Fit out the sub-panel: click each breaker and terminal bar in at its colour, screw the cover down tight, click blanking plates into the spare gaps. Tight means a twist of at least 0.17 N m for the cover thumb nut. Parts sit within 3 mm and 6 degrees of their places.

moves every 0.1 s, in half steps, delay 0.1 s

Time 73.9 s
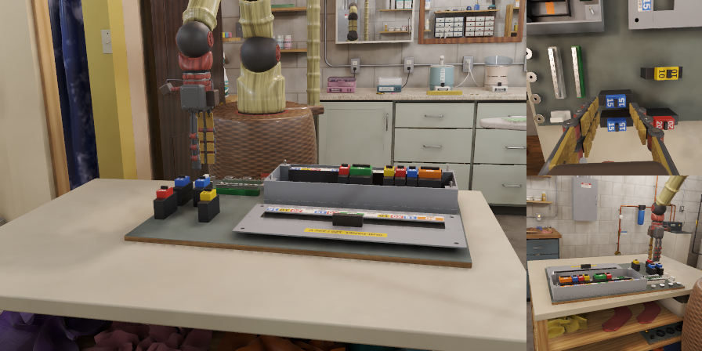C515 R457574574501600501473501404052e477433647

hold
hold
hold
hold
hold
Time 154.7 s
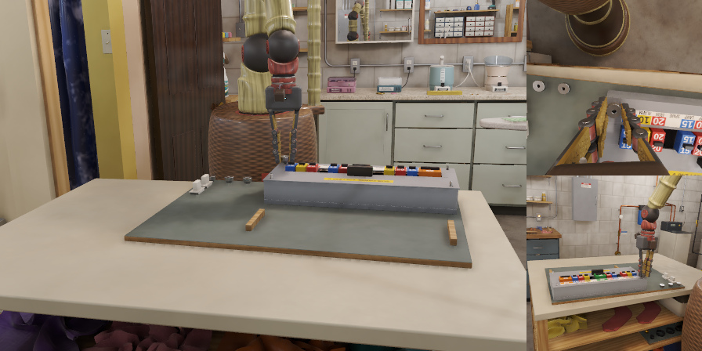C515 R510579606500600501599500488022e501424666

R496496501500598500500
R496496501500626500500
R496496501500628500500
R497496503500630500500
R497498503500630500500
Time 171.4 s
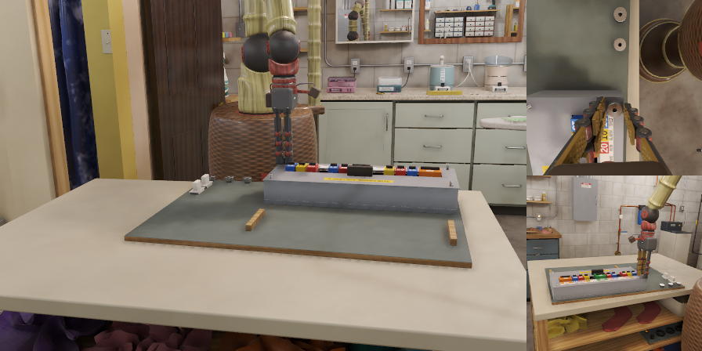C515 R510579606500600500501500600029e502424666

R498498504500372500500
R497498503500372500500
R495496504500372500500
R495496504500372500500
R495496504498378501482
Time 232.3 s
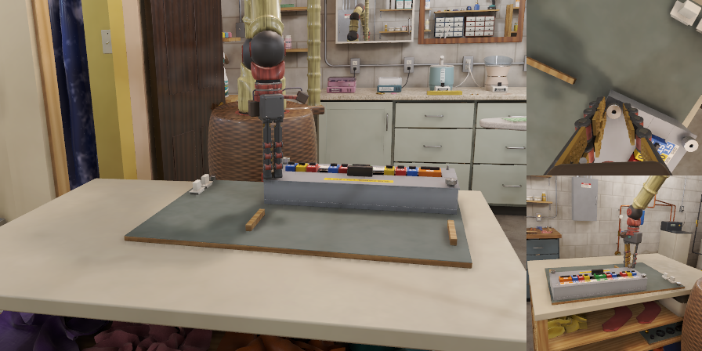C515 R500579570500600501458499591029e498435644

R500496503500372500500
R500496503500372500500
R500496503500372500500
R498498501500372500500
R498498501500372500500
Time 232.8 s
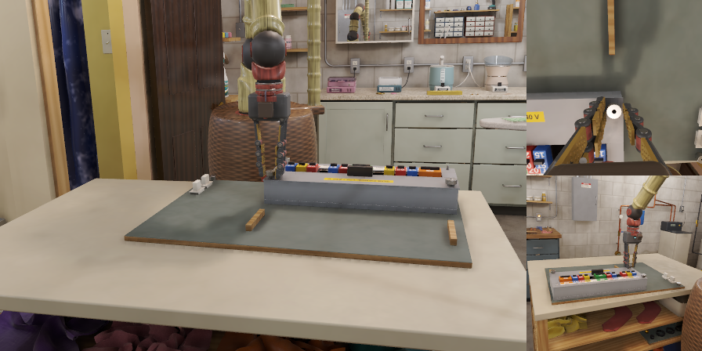C515 R500579570500600501400500503029e498435644

R498498501500372500500
R500496503500372500500
R500496503500372500500
R500496503500372500500
R498496501500372500500
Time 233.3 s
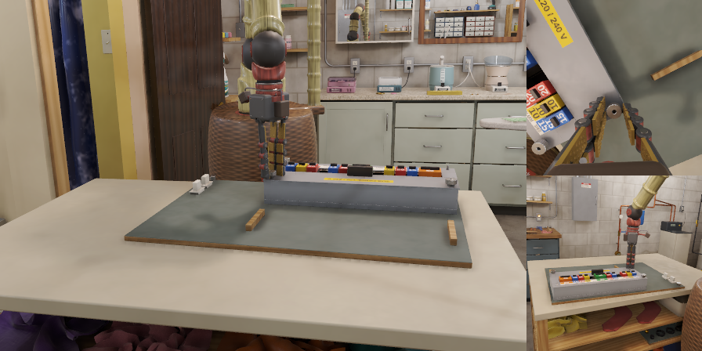C515 R500579570500600501452501412029e498435644

R498496501500372500500
R500498503500372500500
R500498503500372500500
R498498504500372500500
R497496503499372498500
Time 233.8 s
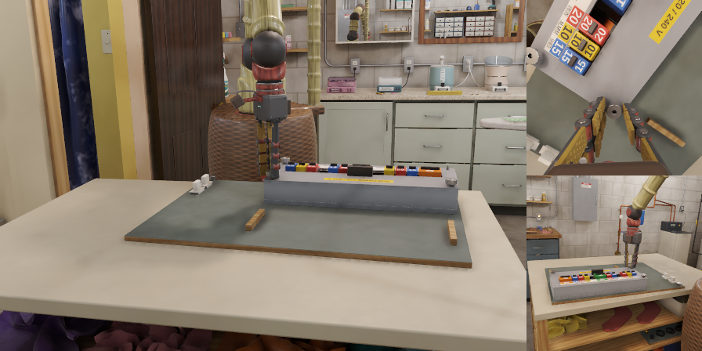C515 R500579570500600501557501418029e498435644

R497496503499380498489
R498496501500416500500
R500496503500456500500
R501498502500490500500
R498498501500514500500
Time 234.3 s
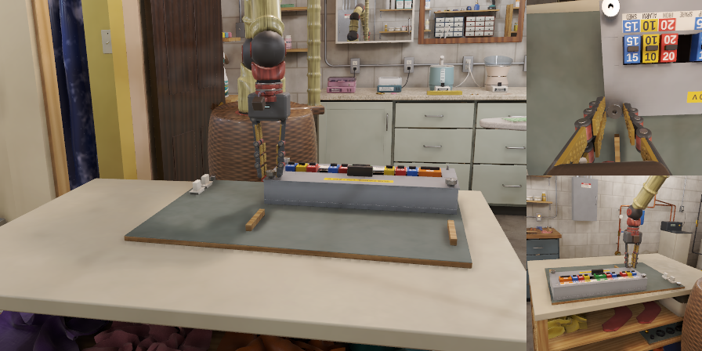C515 R500579571500600501597500477027e498435644

R498498501500558500500
R498498501500600500500
R500496503500624500494
R500496503500628500500
R500496503500628500500
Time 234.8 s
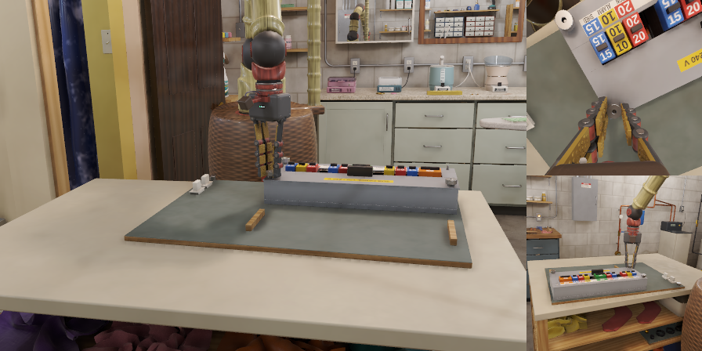C515 R500579570500600501560501420022e498435644

R498498501500628500500
R498498501500628500500
R498498501500628500500
R498498501500628500500
R498498501500628500500
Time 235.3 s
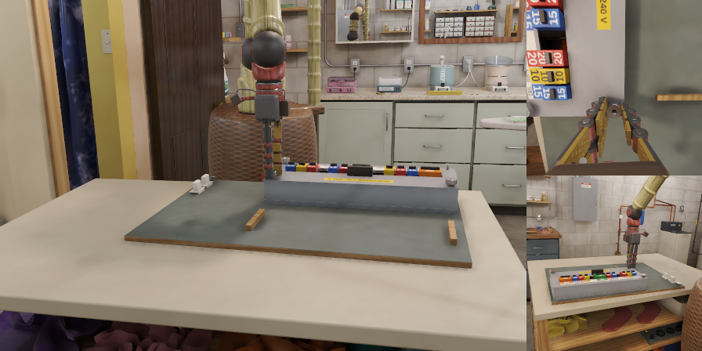C515 R500579570500600501456501410022e498435644

R498498501500628500500
R498498501500628500500
R498498501500628500500
R498498501500628500500
R498498501500628500500
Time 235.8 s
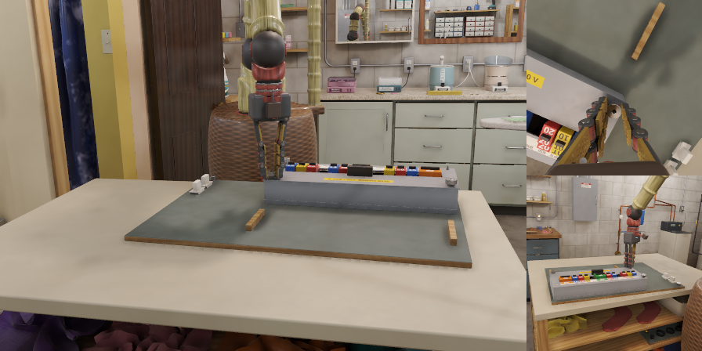C515 R500579570500600501400500499022e498435644

R498498501500628500500
R498498501498628501500
R497498503498628501500
R497498503500628500500
R497498503500628500500
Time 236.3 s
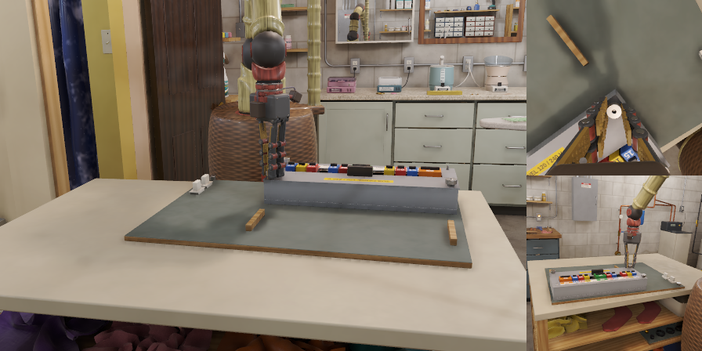C515 R500579570500600501454499589022e498435644

R497498503500628500500
R497498503500628500500
R497498503500630500500
R497498503500630500500
R497498503500628500500
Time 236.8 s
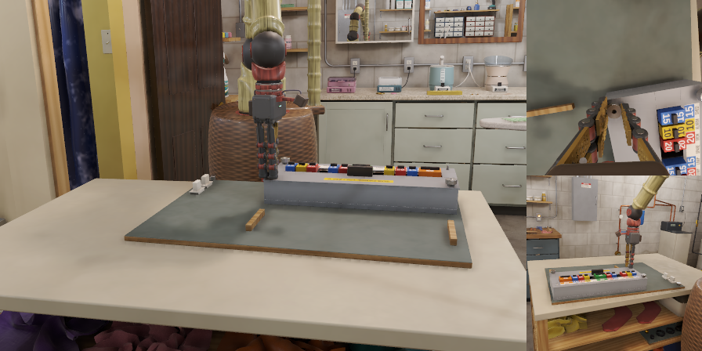C515 R500579570500600501559499581022e498435644

R497498503500620500510
R498498504500578500507
R498498504500534500500
hold
hold
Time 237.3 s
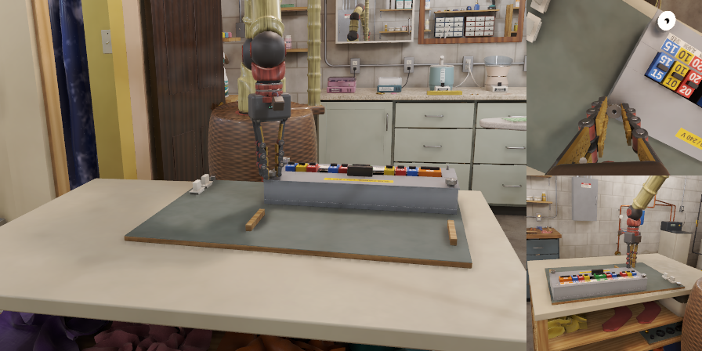C515 R500580570500600501597500525023e498435644

hold
hold
hold
hold
R498496501500450500500
R498496501500402500500
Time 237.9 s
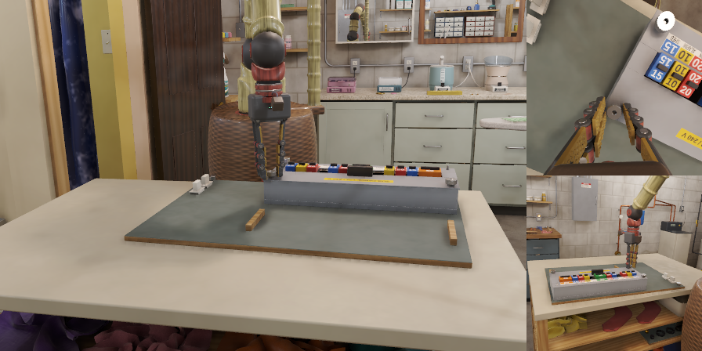C515 R500580571500600501596500527029e498435644

R498496501500374500500
R498498501500372500500
R498496501499372498500
R498496501499372498500
R498496501500372500500
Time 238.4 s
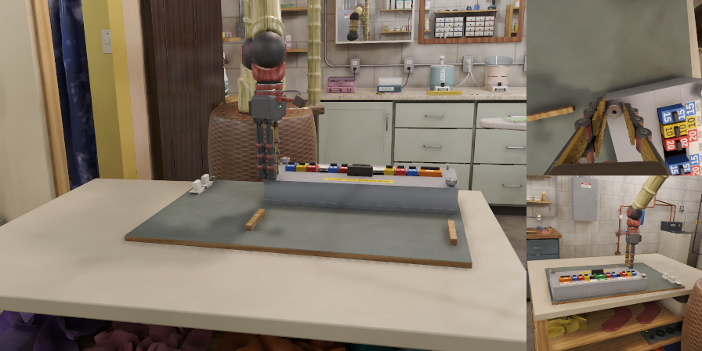C515 R500580570500600501523499597029e497435644

R498498501500372500500
R498498501500372500500
R498498501500372500500
R500496503500372500500
R500496503500372500500
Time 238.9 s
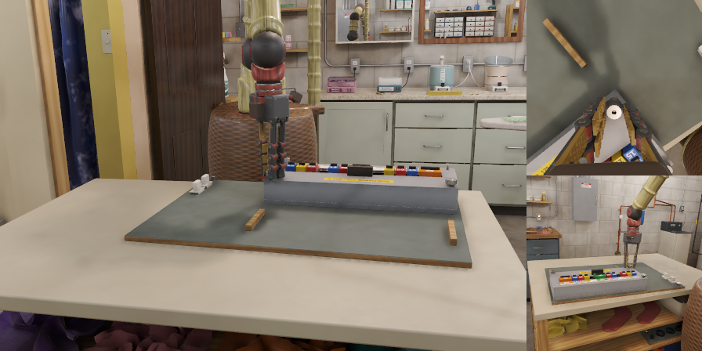C515 R500580570500600501423499564029e498435644

R498496501500372500500
R498498501500372500500
R498498501500372500500
R500496503500372500500
R500496503500372500500
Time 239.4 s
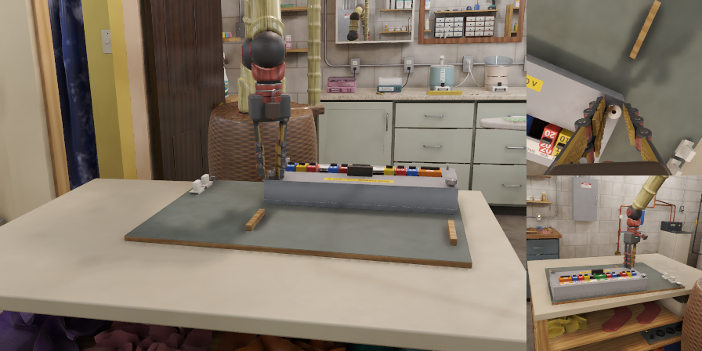C515 R500580570500600501408500460029e498435644

R500496503500372500500
R500498503500372500500
R500498503500372500500
R498498501499372498500
R498496501499372498500
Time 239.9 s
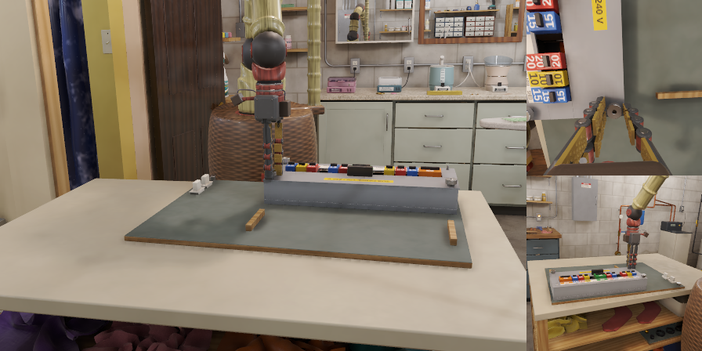C515 R500580570500600501494501400029e498435644

R497496503500372500500
R498496504498372501500
R500498503500372500500
R500496503500378500489
R498496501500414500500
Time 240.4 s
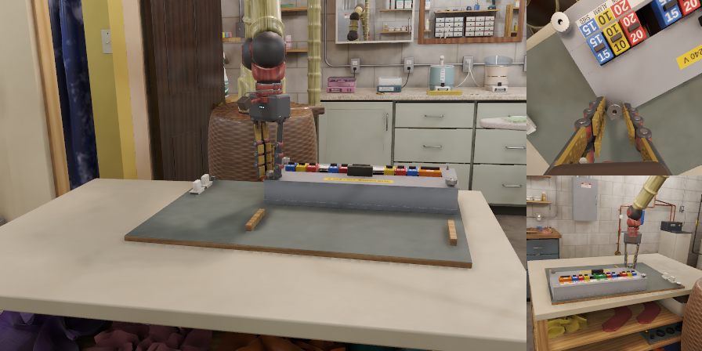C515 R500580571500600501581501441029e498435644

R498496501500458500500
R498498501500492500500
R498498501500514500500
R497498503500558500500
R497498503500600500500
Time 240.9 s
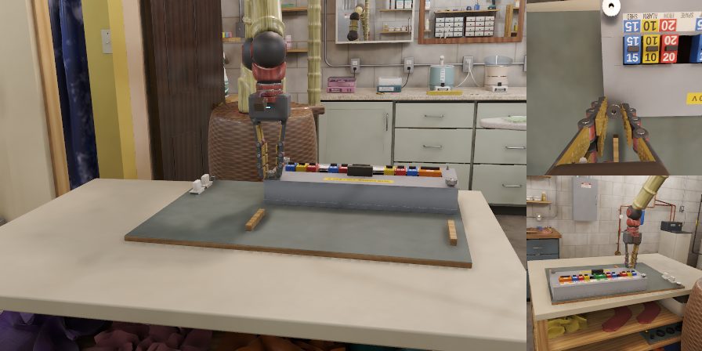C515 R500580570500600501595500469022e498435644

R497498503500624500494
R497498503500628500500
R497498503500628500500
R497498503500628500500
R497498503500628500500
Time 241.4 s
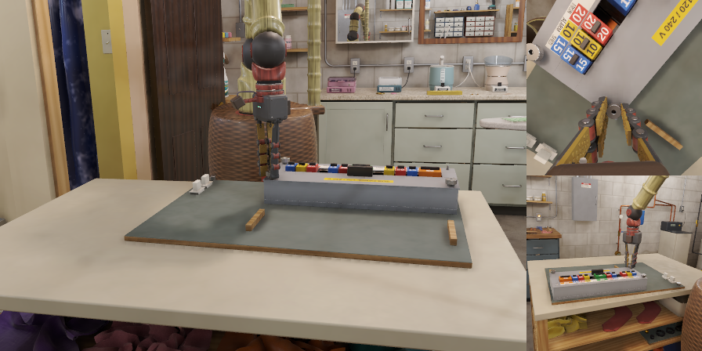C515 R500580570500600501521501402022e498435644

R497498503500628500500
R497498503500628500500
R498498504500628500500
R498498504500628500500
R498498504500628500500
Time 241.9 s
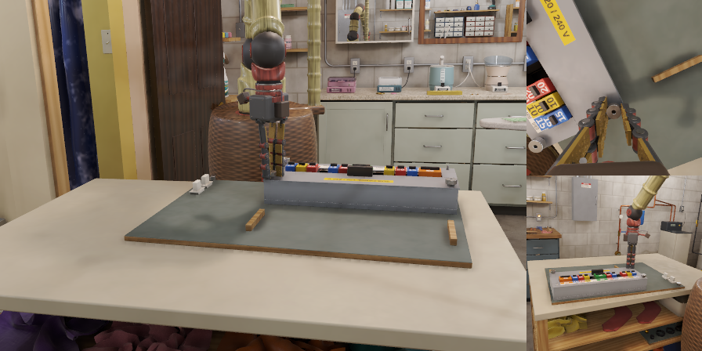C515 R500580570500600501422500438022e498435644

R500498503500628500500
R500498503500628500500
R500498503500628500500
R498498501500628500500
R498498501500628500500
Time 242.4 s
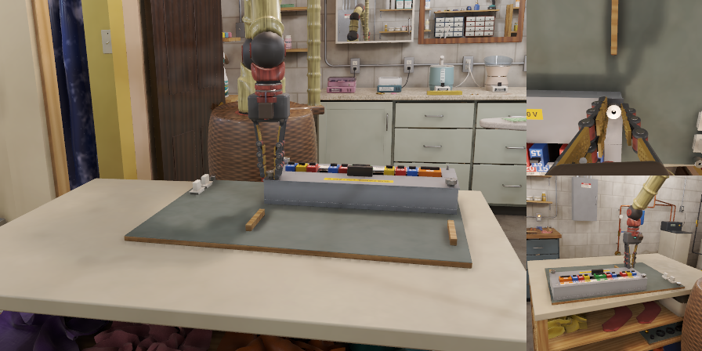C515 R500580570500600501409500542022e498435644

R498498501500628500500
R498498501500628500500
R498498501500628500500
R498498501500630500500
R498498501500630500500
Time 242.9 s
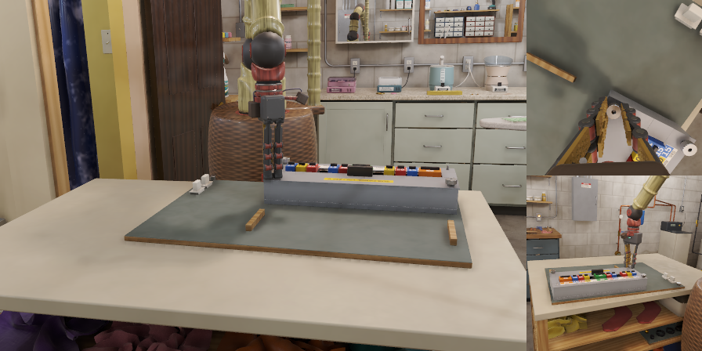C515 R500580571500600501496499600022e498435644

R498498501500628500500
R498498501500628500500
R498498501500628500500
R498498501500620500510
R498498501500580500507
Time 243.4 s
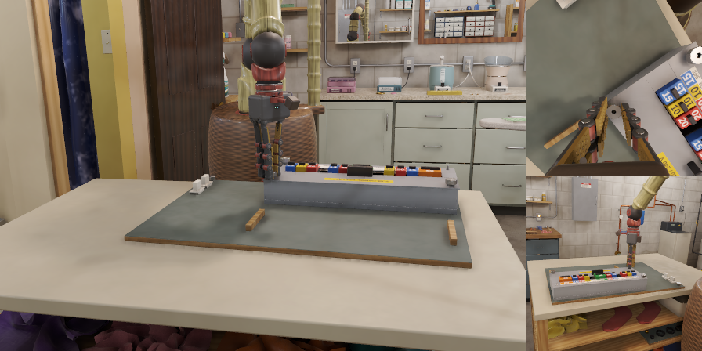C515 R500580571500600501588500548022e498435644

hold
hold
hold
hold
hold
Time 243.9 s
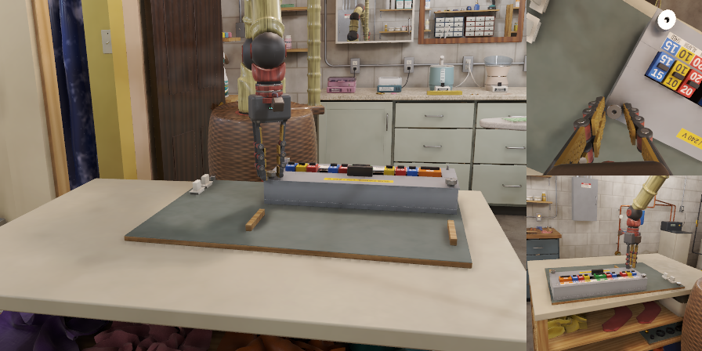C515 R500580570500600501597500526029e498435644

hold
R497496503500454500500
R497496503500410500500
R498496501500384500500
R498498501500382500500
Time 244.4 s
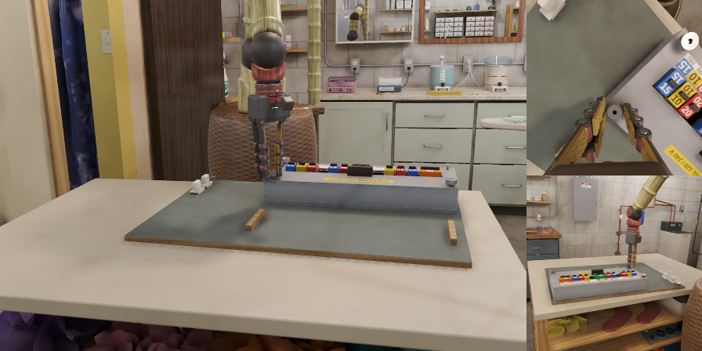C515 R500580571500600501573500568029e498435644

R498498501500380500500
R498498501500380500500
R498496501500380500500
R500496503500380500500
R500496503500380500500
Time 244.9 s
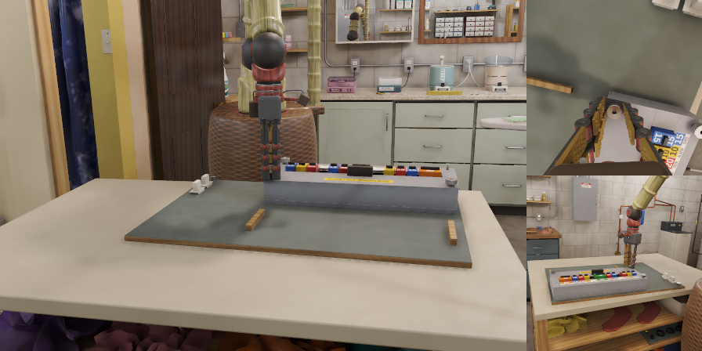C515 R500580570499600501479499598029e498435644

R498496501500382500500
R498498501500382500500
R498498501500382500500
R498498501500380500500
R498496501500386500482
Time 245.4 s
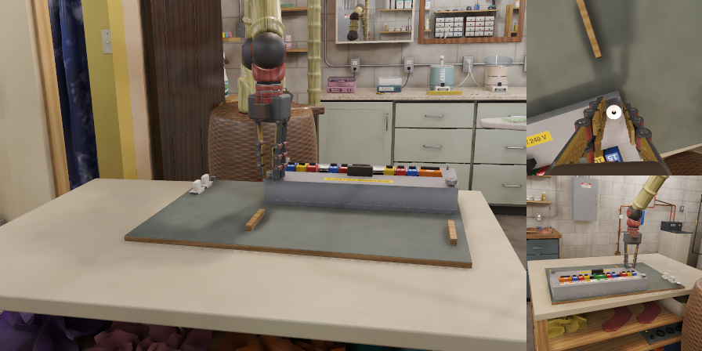C515 R500580570500600500409499542029e498435644

R498496501500420500500
R500496503500460500500
R500496503500492500500
R500496503500514500500
R498498501500550500500
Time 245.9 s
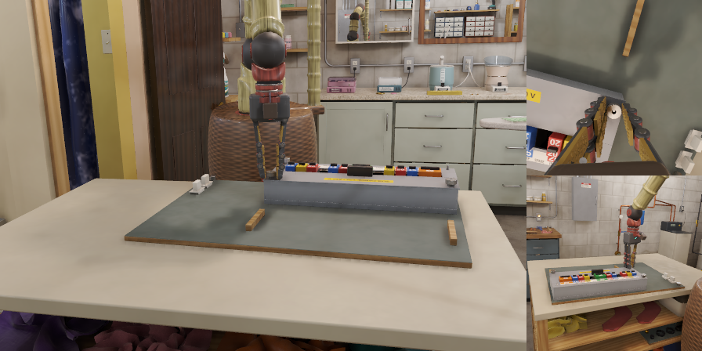C515 R500580570500600501400500500023e498435644

R498498501500584500500
R498498501500602500500
R498498501499606498500
R498498501499608498500
R498498501499608498500
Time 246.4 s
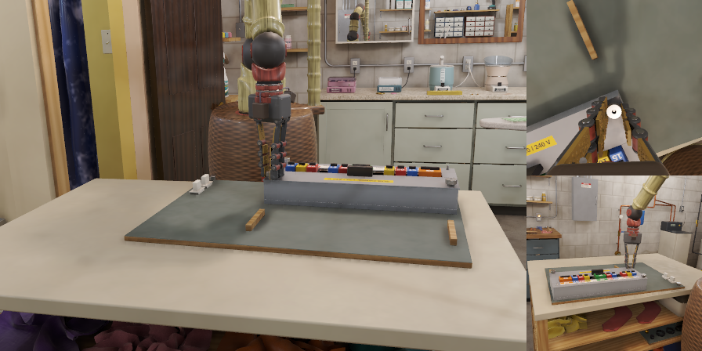C515 R500580570500600501425499566021e498435644

R497496503500608500500
R497496503500606500500
R497496503499606498500
R497496503500606500500
R497496503500594500500
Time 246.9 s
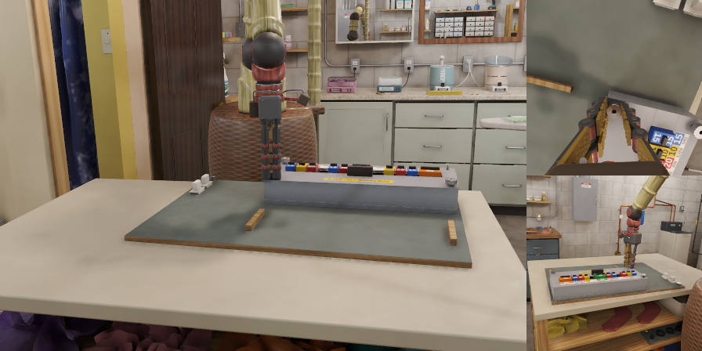C515 R500580570500600501507499600021e498435644

R497496503500576500500
R495496504500548500500
hold
R495496504
hold
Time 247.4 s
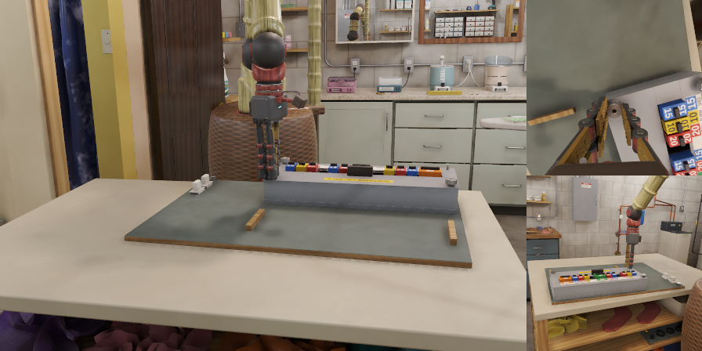C515 R500580570500600501549499587021e498435644

hold
R497496503500500500500
hold
hold
hold
R497496503500500500510
R497496503500500500507
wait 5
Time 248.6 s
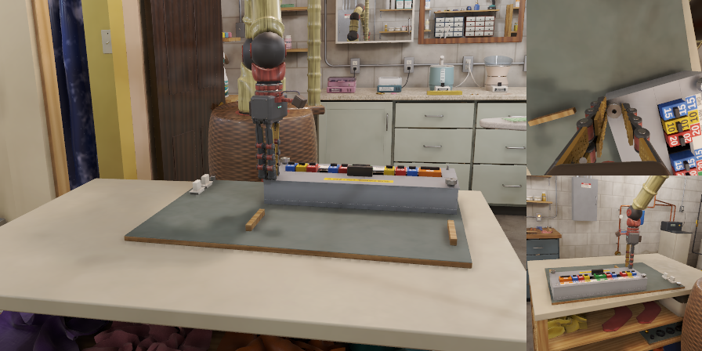C515 R500580570500600501549499587029e497435644

hold
R500492503
R498476504500502500500
R490462513500498500509
R471454534500488500500
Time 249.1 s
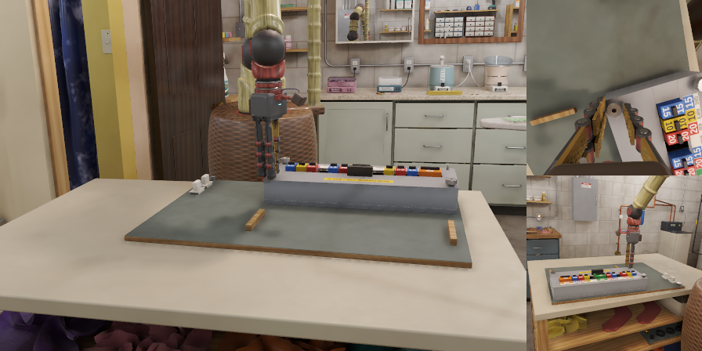C515 R499576571500600501550499587029e497433646

R455460558500470500500
R444474570500444500500
R441490575500422500500
R441500573501412502500
R444498570501410502500
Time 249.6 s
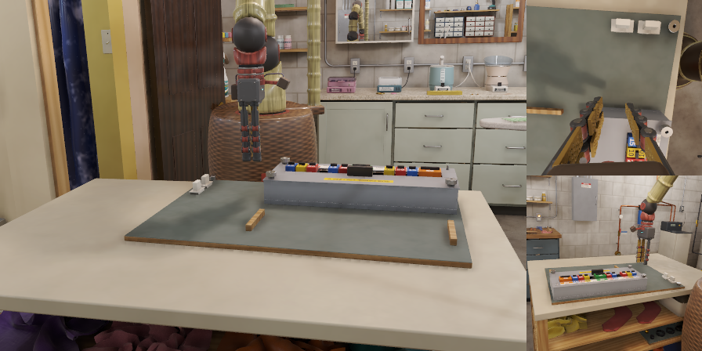C515 R487571587500600500502500600038e492425659

R447498570501408502500
R447498570501408502500
R445500572501408502500
R444502570501408502500
R447506570501406502500
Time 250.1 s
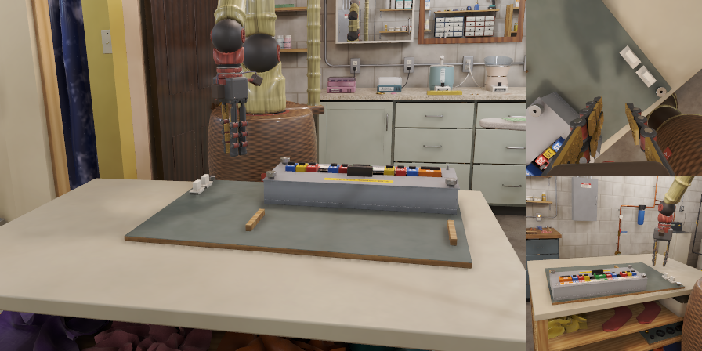C515 R473572604500600500430500572038e487421670

R447512570501408502500
R445522572501410502500
R445534569501422502500
R455546556501446502500
R469552541501472502500
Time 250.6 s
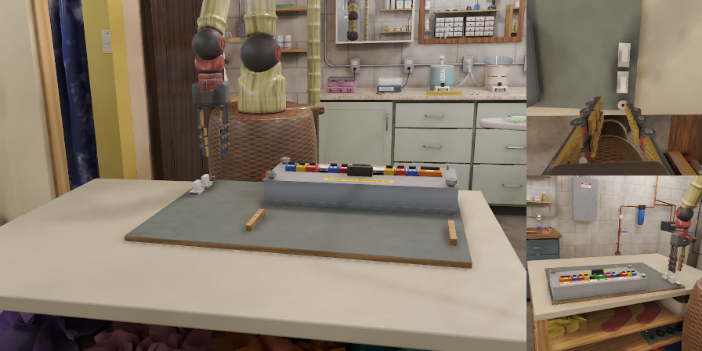C515 R461579621501600500401501511038e481422674

R484546521
R493530511
R498512504
hold
hold
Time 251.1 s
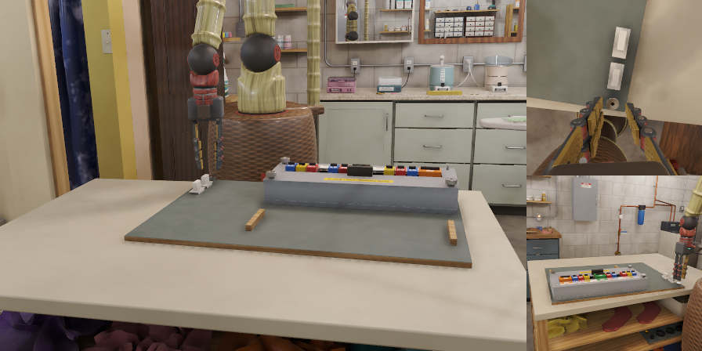C515 R458586624500600501400500507038e478425670

hold
hold
hold
R503498500
hold
R503498500
